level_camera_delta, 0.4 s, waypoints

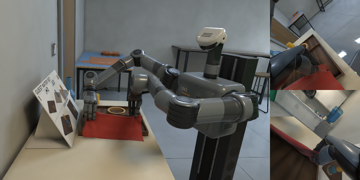R -178 456 1001, 4 97 -24, 15 -24 -96, 0, tips 17 40 123, 24 53 125, 6 50 125, -13 47 121. L 45 445 1053, 3 99 -11, 15 -11 -98, 0, tips 15 -39 123, 24 -50 125, 6 -50 125, -13 -48 121. Base. Camera 543, 2 28 96, 100 -9 0

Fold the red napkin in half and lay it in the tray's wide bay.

R492526554488500498500t506538478i498474487m500486492r500500500 L493530558496500500500t508462478i498524487m500514492r500499500 B500500500
